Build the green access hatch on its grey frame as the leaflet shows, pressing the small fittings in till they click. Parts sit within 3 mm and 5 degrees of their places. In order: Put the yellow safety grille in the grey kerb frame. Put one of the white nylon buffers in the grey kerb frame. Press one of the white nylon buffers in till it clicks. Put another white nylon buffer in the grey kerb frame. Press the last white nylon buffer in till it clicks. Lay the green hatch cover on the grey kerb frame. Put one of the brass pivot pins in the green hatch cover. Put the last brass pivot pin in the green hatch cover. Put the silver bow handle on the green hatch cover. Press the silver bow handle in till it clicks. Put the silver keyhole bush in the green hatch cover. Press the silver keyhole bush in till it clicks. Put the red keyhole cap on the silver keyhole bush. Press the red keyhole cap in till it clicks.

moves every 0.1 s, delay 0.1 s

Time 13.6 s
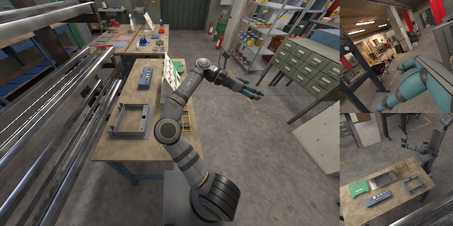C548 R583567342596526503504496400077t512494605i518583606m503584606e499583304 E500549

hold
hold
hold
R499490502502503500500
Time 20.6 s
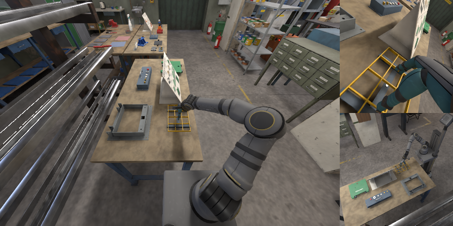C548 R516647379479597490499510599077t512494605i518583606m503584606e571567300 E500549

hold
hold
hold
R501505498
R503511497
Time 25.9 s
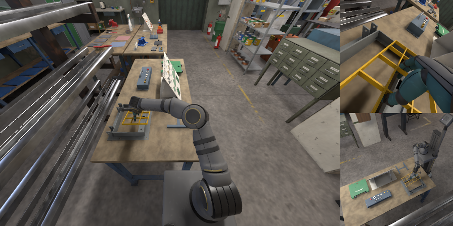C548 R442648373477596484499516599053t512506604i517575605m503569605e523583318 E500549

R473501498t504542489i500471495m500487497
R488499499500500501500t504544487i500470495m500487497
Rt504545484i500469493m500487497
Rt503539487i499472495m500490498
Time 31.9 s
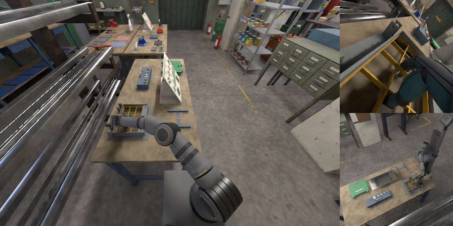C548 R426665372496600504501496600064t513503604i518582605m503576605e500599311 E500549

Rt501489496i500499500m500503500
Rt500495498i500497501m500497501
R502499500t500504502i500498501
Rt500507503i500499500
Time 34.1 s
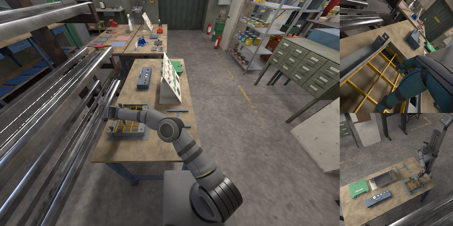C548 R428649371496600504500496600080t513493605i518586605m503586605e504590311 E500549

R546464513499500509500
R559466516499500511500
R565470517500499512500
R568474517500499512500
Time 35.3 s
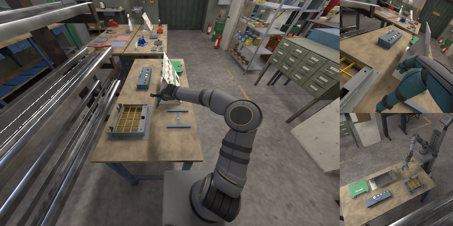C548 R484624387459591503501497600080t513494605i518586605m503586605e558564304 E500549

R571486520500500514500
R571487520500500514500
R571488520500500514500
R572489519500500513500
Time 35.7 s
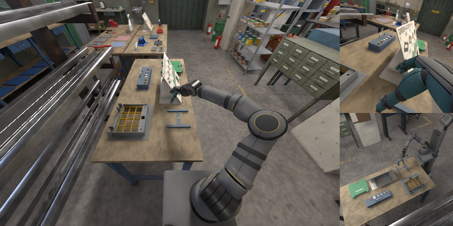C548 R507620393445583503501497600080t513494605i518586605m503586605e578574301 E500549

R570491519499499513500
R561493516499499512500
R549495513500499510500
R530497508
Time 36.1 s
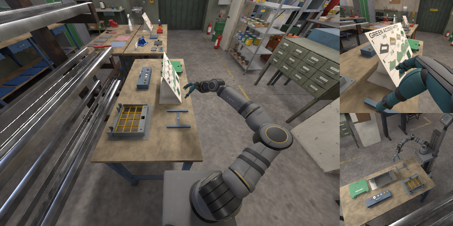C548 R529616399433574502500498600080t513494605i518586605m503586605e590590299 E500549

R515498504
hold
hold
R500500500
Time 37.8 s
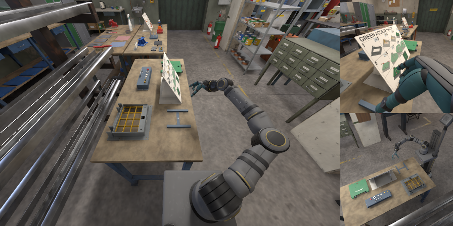C548 R537615401429571502500497600061t513491604i514589604m504540578e592594299 E500549

Rm500499495
hold
B499498501
B497495503
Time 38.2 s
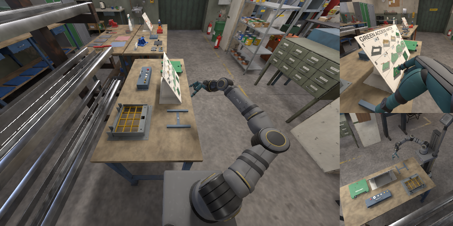C548 R537615401429571502500497600060t513490603i513589604m505537563e592594299 E500549

B496493504
B497495503
B499497505
B500496510
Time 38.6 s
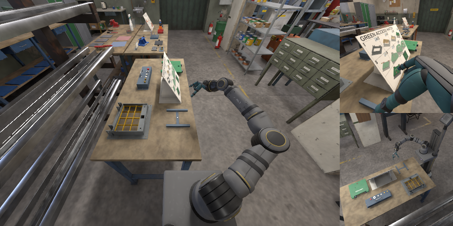C548 R536615401429571502500497600060t513490603i513589604m505536563e591594299 E500549

B500492517
B500489524
B501486531
B501483537
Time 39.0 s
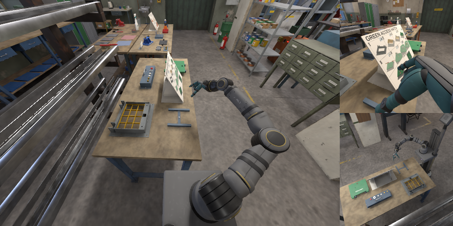C548 R537615401430571502500497600060t513490603i513589604m505536563e592594299 E500549

B501479543
B501477549
B501475554
B501472560
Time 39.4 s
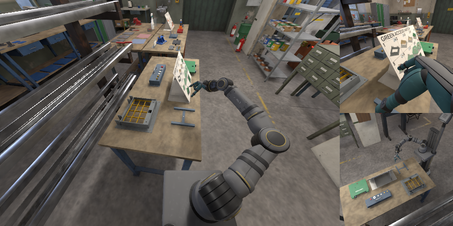C548 R537615401430571502500497600060t513490603i513589604m505536563e592594299 E500549

B502470565
B502468569
B502466572
B502465576
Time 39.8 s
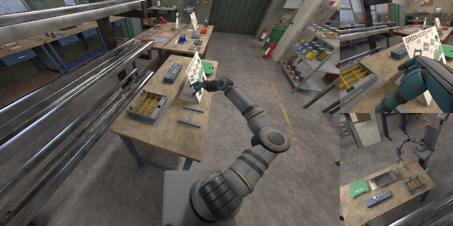C548 R537615401430571502500497600060t513490603i513589604m505536563e592594299 E500549

B503464579
B503462581
B503461583
B503461584
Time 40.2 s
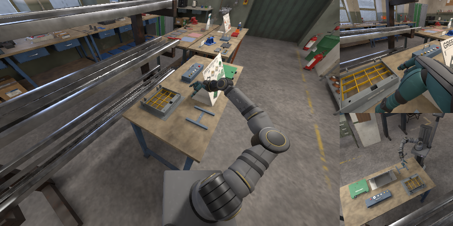C548 R537615401430571502500497600060t513490603i513589604m505536563e592594299 E500549

B503461585
B503461585
B503461584
B503461583
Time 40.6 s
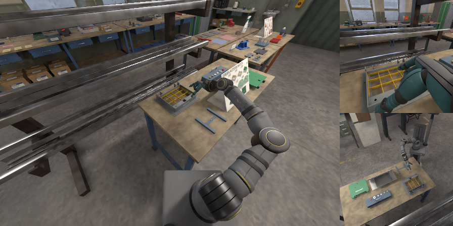C548 R537615401430571502500497600060t513490603i513589604m505536563e592594299 E500549

B503462582
B503463580
B502465576
B502466573
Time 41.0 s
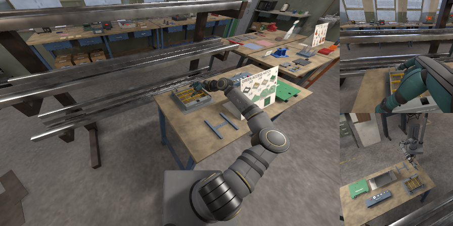C548 R537615401430571502500497600060t513490603i513589604m505536563e592594299 E500549

B502468570
B502470565
B502472560
B501474555
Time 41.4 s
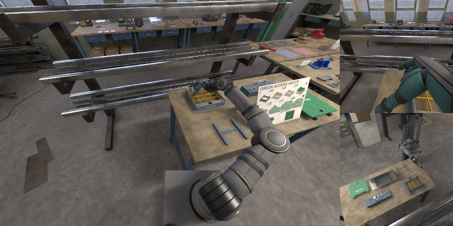C548 R537615401429571502500497600060t513490603i513589604m505536563e591594299 E500549

B501477550
B501480544
B501482538
B500485532
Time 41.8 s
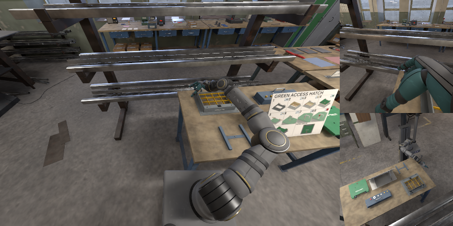C548 R537615401429571502500497600060t513490603i513589604m505536563e591594299 E500549

B500488525
B500492518
B500495511
hold
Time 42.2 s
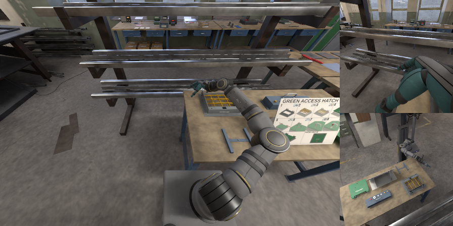C548 R537615401429571502500497600060t513490603i513589604m505536563e591594299 E500549

B500494501
B500485500
B500473500
B500463499
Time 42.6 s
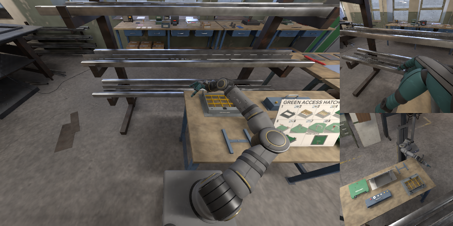C548 R537615401430571502500497600060t513490603i513589604m505536563e593594299 E500549

B500454499
B500446500
B500440500
B500436500
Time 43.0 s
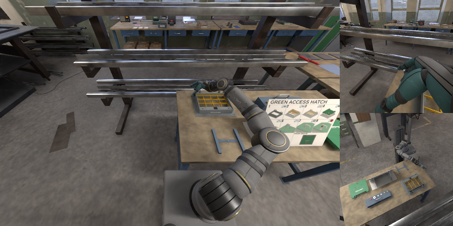C548 R537615401430571502500497600060t513490603i513589604m505536563e592594299 E500549

B500434500
B500433499
B500435499
B500439500
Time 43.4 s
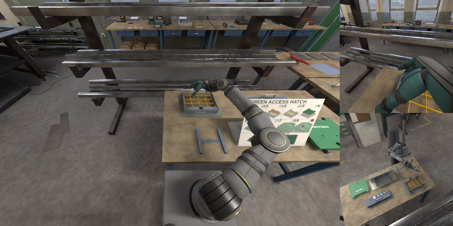C548 R537615401430571502500497600060t513490603i513589604m505536563e592594299 E500549

B500444500
B500452500
B500461500
B500471500
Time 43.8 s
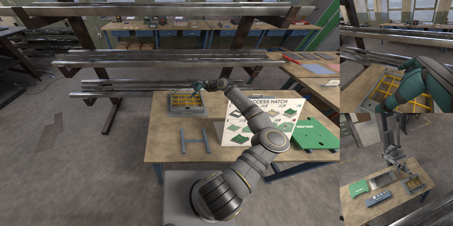C548 R536615401429571502500497600060t513490603i513589604m505536563e591595299 E500549

B500481500
B500491500
B501494500
B501489500
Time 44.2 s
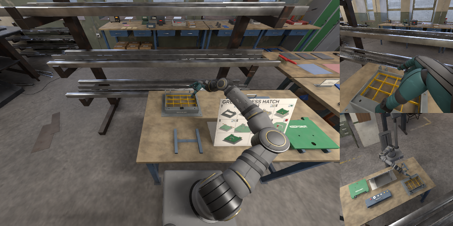C548 R536615401429571502500497600060t513490603i513589604m505536563e591595299 E500549

B502480500
B503471499
B504463499
B504456500
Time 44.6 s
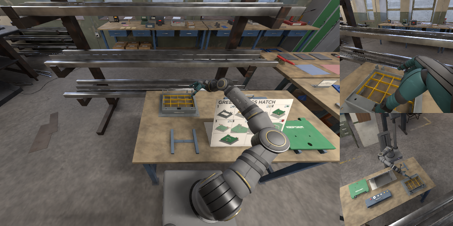C548 R537615401430571502500497600060t513490603i513589604m505536563e592594299 E500549

B505449500
B505444500
B506439500
B506435500
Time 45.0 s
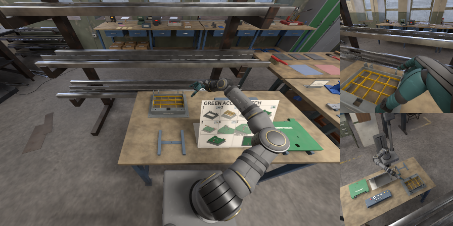C548 R537615401430571502500497600060t513490603i513589604m505536563e592594299 E500549

B506432500
B507430500
B507429500
B507430500
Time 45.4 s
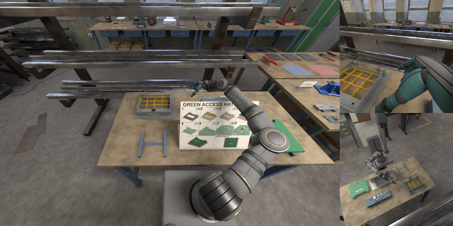C548 R537615401430571502500497600060t513490603i513589604m505536563e592594299 E500549

B506432500
B506434500
B506438500
B506443499
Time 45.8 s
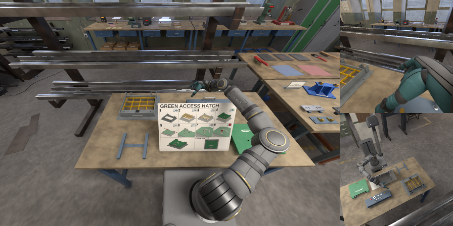C548 R537615401429571502500497600060t513490603i513589604m505536563e591594299 E500549

B505448499
B504454500
B503462500
B503470500
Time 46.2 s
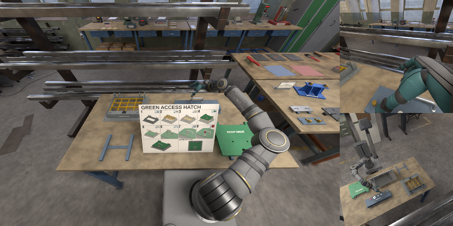C548 R536615401429571502500498600060t513490603i513589604m505536563e591594299 E500549

B502478500
B501487500
hold
hold
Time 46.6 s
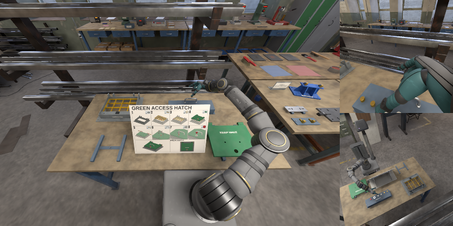C548 R536615401429571502500498600060t513490603i513589604m505536563e591595299 E500549

hold
hold
R501501500t500502501
R500509500t500510501i500495501
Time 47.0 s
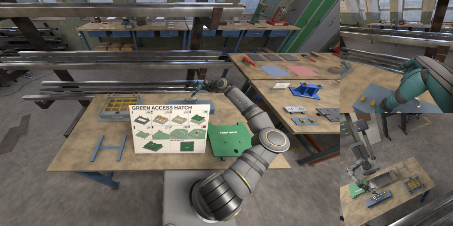C548 R537615401429571502500497600060t513490603i513589604m505536563e592594299 E500549

R500520500t500516501i500489501
R501533501t500512501i500489501
R502544502t500509500i499488500
R503550502i499487500
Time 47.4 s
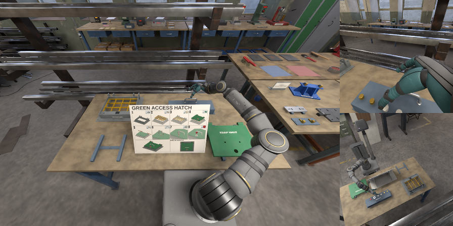C548 R537620401430571502500497600044t513502605i513579605m505536563e592597299 E500549

R503552501500499500500t500501498i500487500
R502545501t500505499i500489500
R501537500t500510500i500495500
R500522500t500510500i500497500
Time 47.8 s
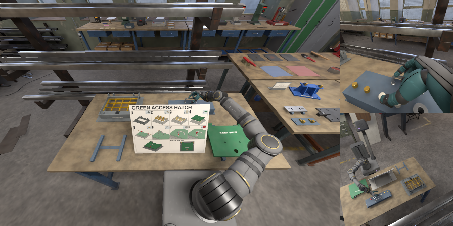C548 R538637402429571501499498600032t513506605i513565605m505536563e594606299 E500549

R500511500t500504500i501494499m500500499
R500504500t501516497i502480495m500500498
Rt500502500i500499500m500501500
Rt501513497i501492498m500500499
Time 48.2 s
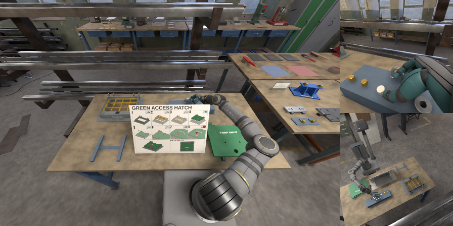C548 R538642402429571501499498600018t513516604i513557604m505536562e594609300 E500549

Rt499495501i499511502m500500501
R498501500
R494505500
R489511500
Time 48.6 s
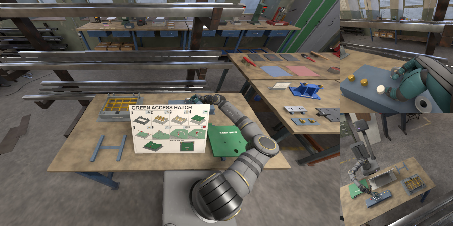C548 R538643402429571501499498600015t513520604i513558605m505536562e594609300 E500549

R485517501499500500500t500499500
R483519501
R485517501
R487513500
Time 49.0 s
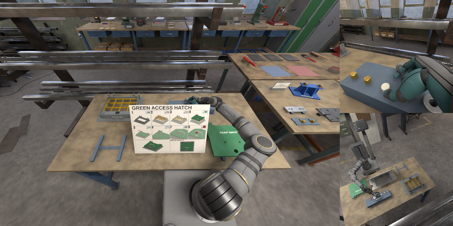C548 R533647402429571501499498600019t512517604i513562605m505536562e593610301 E500549

R491509500
R495505500
hold
R499501500
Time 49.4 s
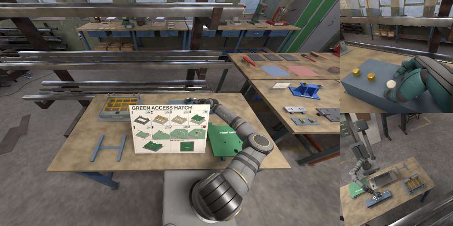C548 R530651402429571501499498600019t512517604i513562605m505536562e592611303 E500549

hold
hold
Rt500505500i500496500e501494499
hold
hold
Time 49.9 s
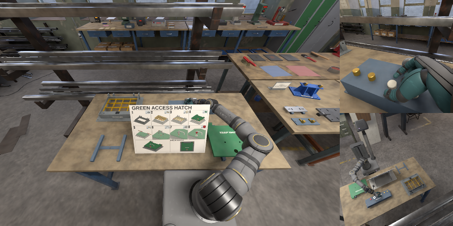C548 R530651402429571501499498600017t513519604i513560605m505536562e591611303 E500549

Rt500504500i500496500
Rt500504500i500496500
Rt500504500
Rt500504500i500496500
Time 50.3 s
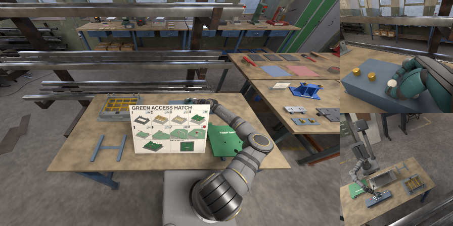C548 R530651402429571501499498600010t513524604i513556605m505536562e591610303 E500549

Rt500499500i500496500
Rt499500500i500499500
Rt500507498i501495498m500500499
Rt501514496i502490497m500500497
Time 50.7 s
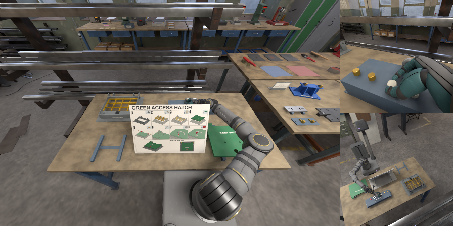C548 R530651402429571501499498600009t513523605i513554605m505536562e591610303 E500549

Rt501518494i502486495
Rm500500497
Rm500500497
Ri502486495
